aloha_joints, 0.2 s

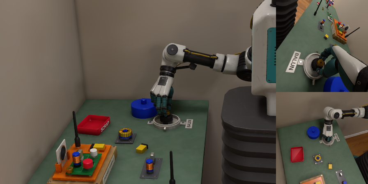R joints 10 42 98 77 -91 -66, 405 -344 56, -1 0 -100, 24 97 0, 34, tips 15 22 125, 24 71 125, 6 71 126, -10 40 66, -22 39 59. Torso joints 397. Base. Camera 65 1303 827, 24 -89 -38, -97 -24 -6
[0.169, 0.734, 1.706, 1.353, -1.585, -1.146, 0.36, 0.015, 0.022, 0.125, 0.024, 0.071, 0.125, 0.006, 0.071, 0.126, -0.010, 0.040, 0.066, -0.022, 0.039, 0.059, 0.397, 0.000, 0.000, 0.000]

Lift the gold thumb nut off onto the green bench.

[-0.044, 0.832, 1.900, 1.226, -1.212, -0.659, 0.36, 0.015, 0.022, 0.125, 0.024, 0.072, 0.125, 0.006, 0.071, 0.126, -0.010, 0.040, 0.066, -0.022, 0.039, 0.059, 0.397, 0.000, 0.000, 0.000]
